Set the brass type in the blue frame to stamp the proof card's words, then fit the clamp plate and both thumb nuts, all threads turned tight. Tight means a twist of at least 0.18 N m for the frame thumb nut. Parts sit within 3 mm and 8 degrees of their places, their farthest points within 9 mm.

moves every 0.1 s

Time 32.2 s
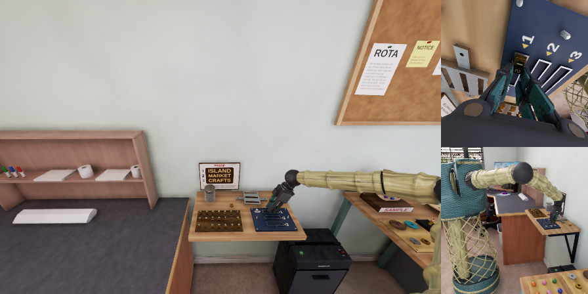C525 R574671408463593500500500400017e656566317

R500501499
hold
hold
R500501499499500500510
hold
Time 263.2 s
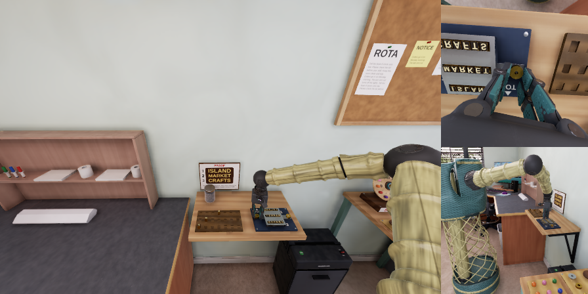C525 R551671401500600500403500523024e636555338

hold
R499501500500495500510
R498501500500487500506
R496500500500471499500
R494499500500455500500e497501503
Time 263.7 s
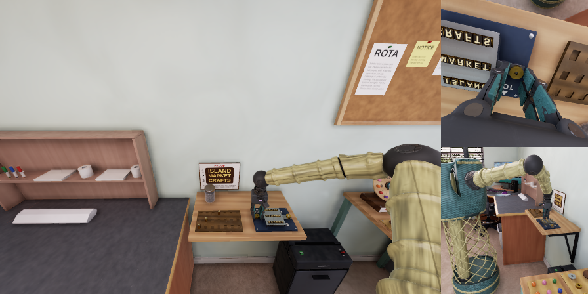C525 R550671401500600500400500500030e635555338

R494499499500449500500e501505501
R495499497500448500500e500503501
R496499496500447500500e501502500
R496499496500447501500e502503499
R496500495500448501500e502503499
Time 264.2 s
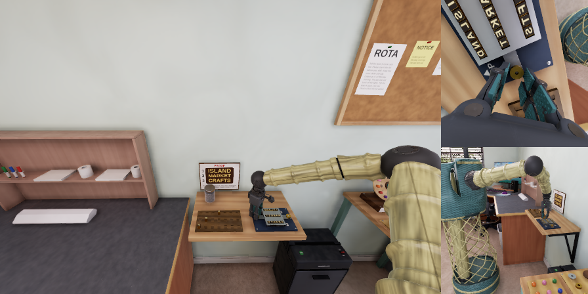C525 R548671399500600500445500417030e635557338

R497500494500447500500e502503499
R499500494500448500500e503503498
R500499495500448500500e504502497
R501499495500449500500e506503496
R502499495500450500500e504503497
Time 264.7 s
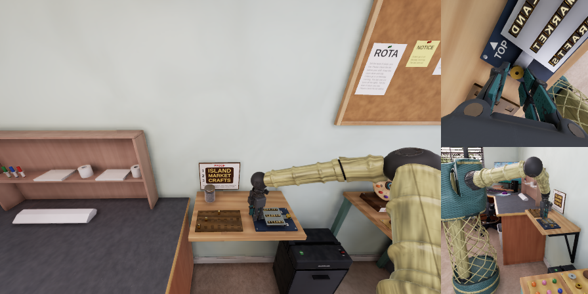C525 R547671397500600500539500408030e637559337

R503499495499450500500e505502496
R503499496499450501500e505503496
R504500497500450501500e506502495
R504500498500449500500e504503497
R505499499500449500500e505503496
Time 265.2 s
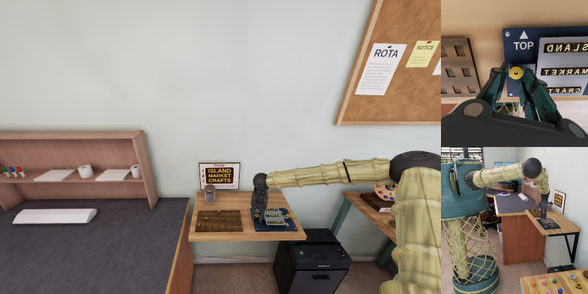C525 R549671395500600500598500479030e639560335

R504499500500453501500e505503496
R503500500500471500500e504502497
R501500500500489500500
hold
hold
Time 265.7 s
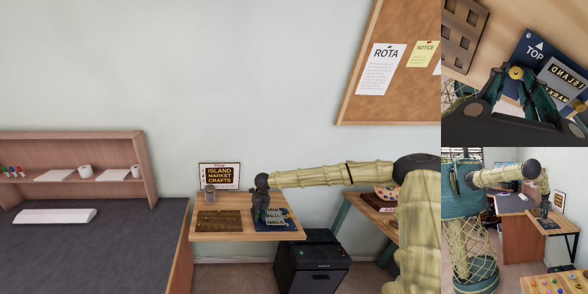C525 R551671395500600500597500525030e641561334

R499499499500506499470
R498499499500513499500
R496499499500528500500
R495500500500543500500e498498502
R494500501500549499500e496499504
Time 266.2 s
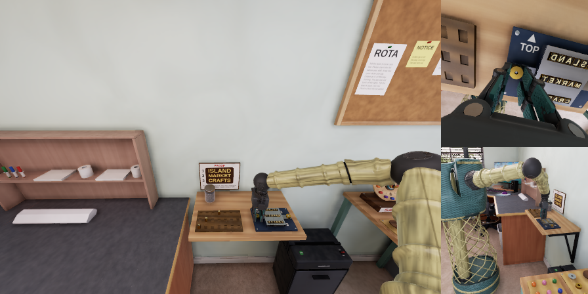C525 R550671395500600500599500484024e640560335

R495500502500550499500e494498505
R495500502500551499500e495496504
R496500503500551499500e495496504
R496500504500550499500e494497505
R497500504500550499500e495497504
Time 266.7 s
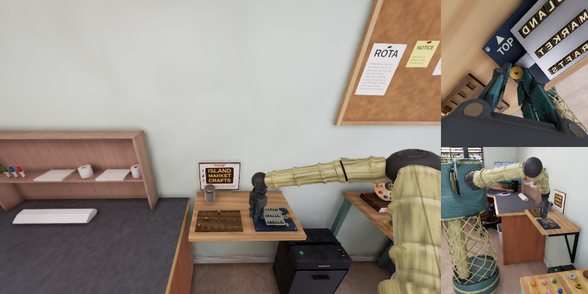C525 R547671396500600500544500410024e637559337

R498500505500551499500e495498504
R499500505500552499500e496497503
R500499505500552499500e497496502
R501499505500552500500e496496502
R502499504500553499500e498496501
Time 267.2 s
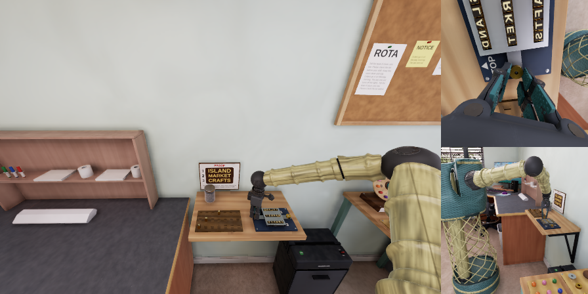C525 R547671399500600500450500414024e635557338

R503500504500552499500e499497500
R504499503501553499500e500497499
R504499502501553499500e500497499
R504500501500553499500e500496499
R504500500500549499500e500497499
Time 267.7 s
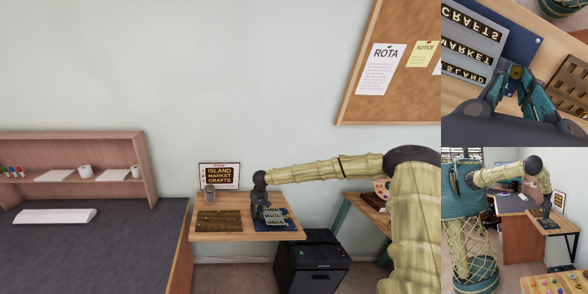C525 R550671401499600500400499495024e635556338

R502499500500531499500
hold
hold
R499499500500500499500
hold
hold
